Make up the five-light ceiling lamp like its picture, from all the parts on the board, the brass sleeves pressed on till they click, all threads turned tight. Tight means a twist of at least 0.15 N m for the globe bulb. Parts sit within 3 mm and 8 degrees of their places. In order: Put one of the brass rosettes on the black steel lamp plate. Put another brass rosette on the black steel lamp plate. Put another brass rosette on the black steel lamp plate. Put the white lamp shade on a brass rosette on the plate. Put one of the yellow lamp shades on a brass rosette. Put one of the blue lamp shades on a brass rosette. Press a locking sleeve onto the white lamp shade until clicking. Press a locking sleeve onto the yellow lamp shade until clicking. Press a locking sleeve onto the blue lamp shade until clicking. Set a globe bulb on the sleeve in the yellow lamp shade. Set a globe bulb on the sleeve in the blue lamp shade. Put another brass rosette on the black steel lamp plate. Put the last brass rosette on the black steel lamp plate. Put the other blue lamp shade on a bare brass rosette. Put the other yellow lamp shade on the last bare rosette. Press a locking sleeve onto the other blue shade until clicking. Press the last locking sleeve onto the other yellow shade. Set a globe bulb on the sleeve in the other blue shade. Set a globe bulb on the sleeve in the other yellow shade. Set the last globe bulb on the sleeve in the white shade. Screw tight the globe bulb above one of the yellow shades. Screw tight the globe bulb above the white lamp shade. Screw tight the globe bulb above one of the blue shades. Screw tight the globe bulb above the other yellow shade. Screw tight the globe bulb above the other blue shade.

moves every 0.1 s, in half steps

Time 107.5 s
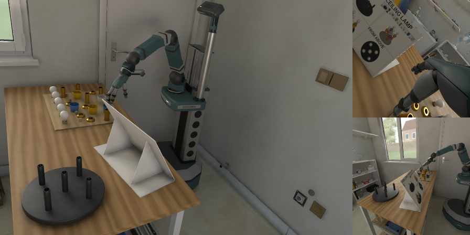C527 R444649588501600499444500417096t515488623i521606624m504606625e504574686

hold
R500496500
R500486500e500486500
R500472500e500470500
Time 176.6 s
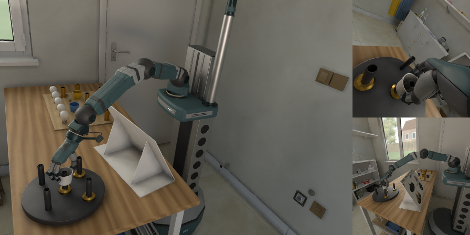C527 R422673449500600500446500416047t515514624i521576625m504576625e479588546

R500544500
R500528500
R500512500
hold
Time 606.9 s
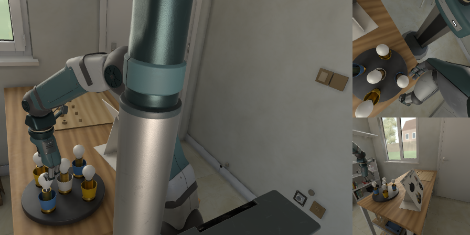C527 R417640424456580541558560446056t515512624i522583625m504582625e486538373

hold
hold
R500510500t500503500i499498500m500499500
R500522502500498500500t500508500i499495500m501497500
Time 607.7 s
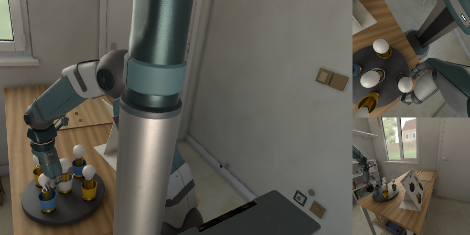C527 R417652424456580541559560446051t515514624i521580625m505580625e482541376

R496538504
R494524506
R496510504
hold
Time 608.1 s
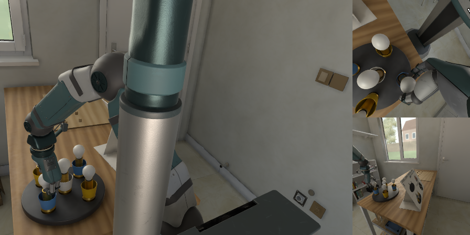C527 R416656425456580541559560446052t515514624i521580625m505581625e479544378

hold
Rt500505500i500495500m500495500
hold
Rt500505500i500495500m500495500
Rt500504500i500495500m500495500
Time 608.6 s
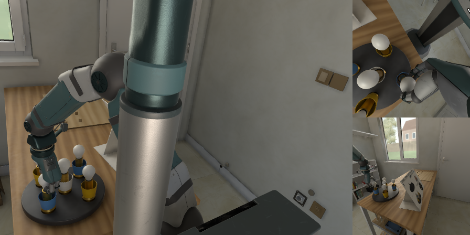C527 R416656425456580541559560446043t515518624i521575625m505575625e479544378

Rt500499500i500495500m499495500
Ri500499500m499495500
Rt500503500i500498500m500500499
Rt501510499i500495499m500500499
Rt501514498i500491498m500497499
Rt501513498m500495499
R500500500500504500500t500513498i500490498m500494499
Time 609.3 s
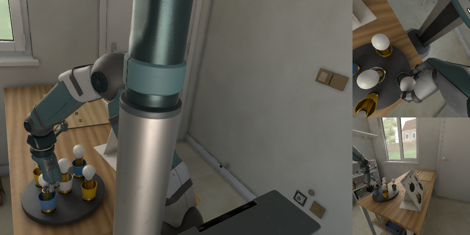C527 R416656425456580541559560446039t515519624i521573625m504572625e479544378

R500504500500514500500
R498506498500530500500
R494506496500556500500t502514497
R492506496500582500500
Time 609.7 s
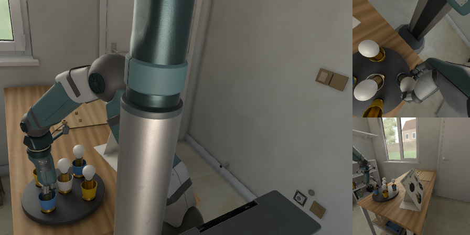C527 R416657425471580552539560430038t514518624i522572625m504571625e477544378

R488504497500600500500
R488504499500608500500
R488504501500614500500
R488504503500616500500
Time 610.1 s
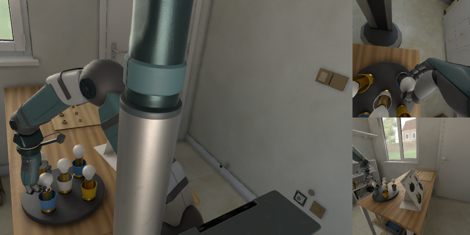C527 R415657424517580558478560423038t514518624i522572625m504571625e473548379

R488506505500614500500
R490504507500614500500
R493504510500614500500
R495504512500614500500
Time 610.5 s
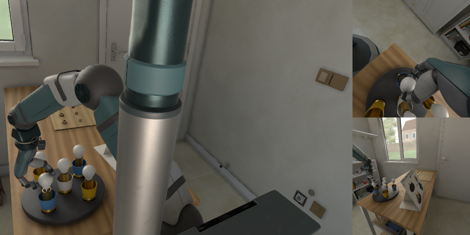C527 R414657425555580526428561465038t514518624i522572625m504571625e469552383

R497504514502614500500
R499504514500614500500
R503504512500614500500t503515498i499492499m501497500
R505504512500614500500
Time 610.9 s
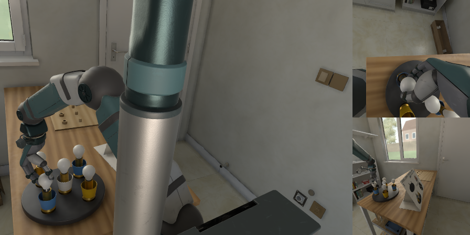C527 R414657426556580477426560530039t514518624i522572625m504571625e470554387

R507504510500616500500
R510504509500616500500
R512504507500614500500
R514506505500614500500
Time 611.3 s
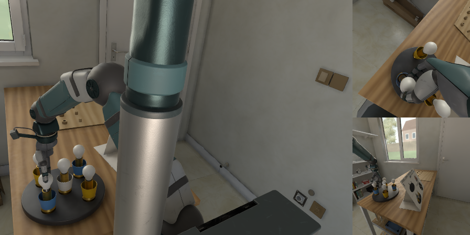C527 R415657427520580444473560575038t514518624i521572625m504571625e474552388

R514506501500614498500
R512504499498614498500t504516497m500497499
R512504497500614498500
R512506493500614500500
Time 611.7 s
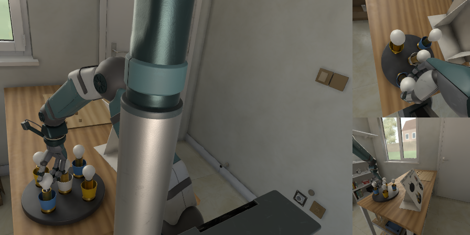C527 R415657427471580447538560570038t515518624i521572626m504571625e478548386

R511506491500614500500
R509504490498614498500
R505504488498614498500
R503506488500612498500
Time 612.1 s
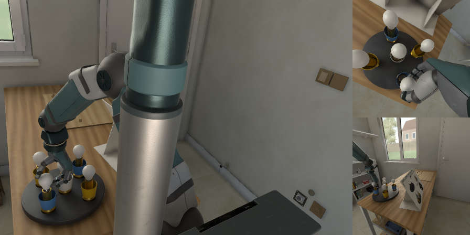C527 R416657426442580486578560519038t515518624i521572626m504571625e481544382

R501506488500606500500
R499506490500596500500
R496504492500570500500
R496504496500544498500
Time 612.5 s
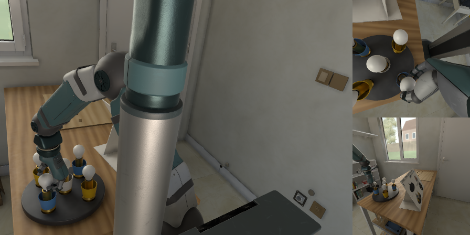C527 R416657425444580521575560472038t516518624i521572626m504571625e480543379

R498504500500522500500
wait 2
Rt502511499i499494499m500498500
R498504502500500500500t501504500i500498500m500499500
Rt500499500i500501500m500501500
Rt500497500i500503500m500503500
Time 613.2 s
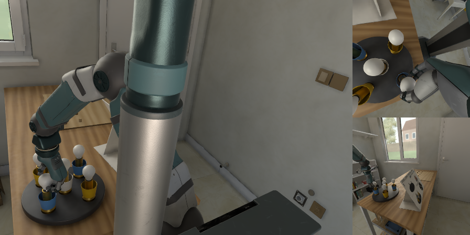C527 R416658425445580525573560467040t515517625i521573626m504572625e480544379

Rt500495500i500505500m500506500
Rt500494500i500508500m500509500
Rt500498500m500506500
Ri500503500
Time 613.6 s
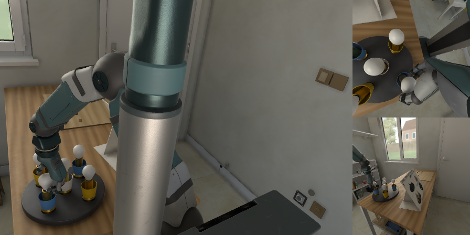C527 R416658425445580525573560467053t515512625i521580626m504580625e479544379

R502500500500498500500
R502498500500488500500
R502496502500472500500
R502496506500444500500
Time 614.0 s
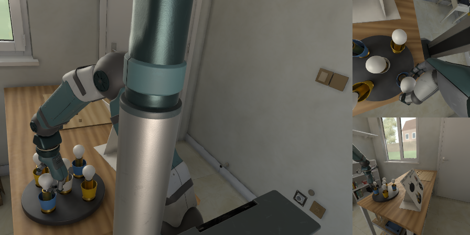C527 R416658425443580519576560474053t515513624i521581626m504580625e480544379

R499498510500418500500
R497498512500400500500
R497500512500392500500
R495500512500388500500
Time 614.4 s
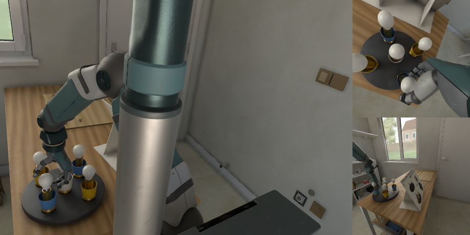C527 R416657426444580478575560529053t515513624i521581626m504580625e480544382

R493500510500388500500
R490500507500386500500
R488500505500386500500
R488500503500388502500
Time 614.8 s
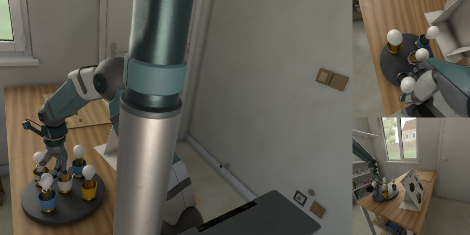C527 R415657426479580443528560575053t515513624i521581626m504580625e478548387

R488500499500388502500
R488500497500388500500
R490500495500386500500
R490500491500386500500
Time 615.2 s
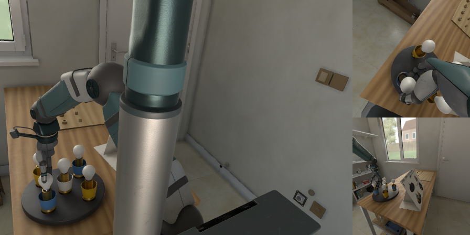C527 R414657426528580446463561571053t515513624i521581626m504580625e473552388

R493500490500388500500
R495500490500388500500
R497500488500388500500
R499500488500388500500
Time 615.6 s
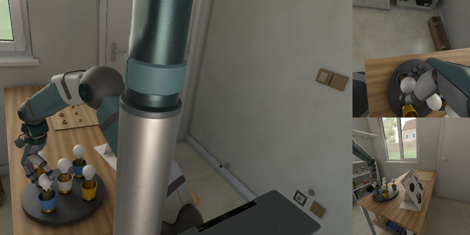C527 R414657425558580485423560520053t515513624i521581626m504580625e470554387

R501500488500386500500
R505500488500386500500
R507500488500388500500
R509500490500388500500
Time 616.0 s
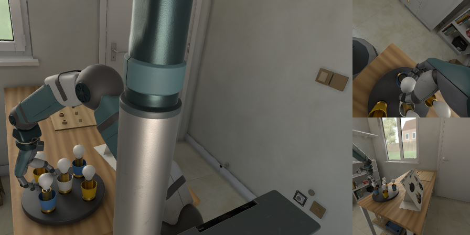C527 R415657425550580533433560456053t515513624i521581626m504580625e470552383

R510498495500388500500
R512500495498388498500
R512500497498388498500
R512500501500388500500
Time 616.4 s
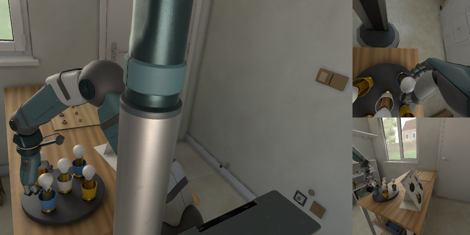C527 R415657425510580559488560421053t515513624i521581626m504580625e473548380

R512498503500388500500
R512498505500394500500
R510500505500406500500
R506500504500432500500
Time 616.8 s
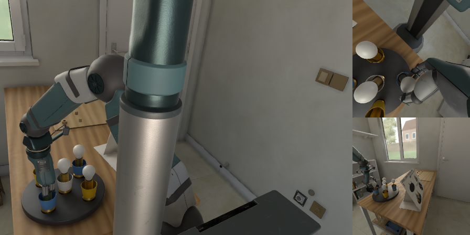C527 R416657425465580549547560435053t515513624i521581626m504580625e478544378

R504500504500458500500
R502500502500480500500
R500500500
hold
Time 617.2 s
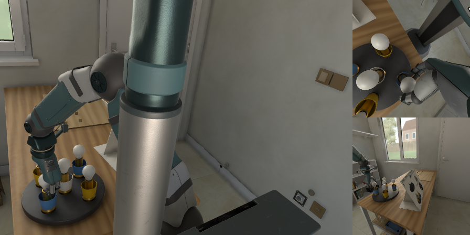C527 R416657425456580541558560446053t515513624i521581626m504580625e479544378

R500500500500500500500
hold
Rt500506500i500495500m500495500
hold
Ri500495500m500495500
Rt500504500i500494500m500495500
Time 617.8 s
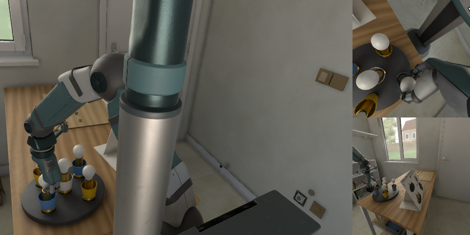C527 R416657425456580541558560446043t515517625i521576626m504576625e479544378

R500500500t500499500i500494500m500495500
Ri500497500m500495500
Rt500503499i500497499m501500500
Rt500510499i499495499m500500499
Rt501515498i499492498m500498499
Rt501514498i499490498m500496499
R500500500500502500500t501514498i500489498m500495499
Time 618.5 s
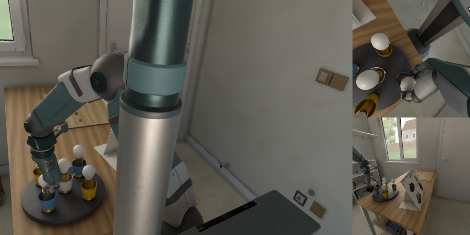C527 R416657425456580541559560446039t515519624i521573626m504573625e478544378

R498500498500512500500
R498500498500530500500
R496502496500556500500
R492502496500582500500
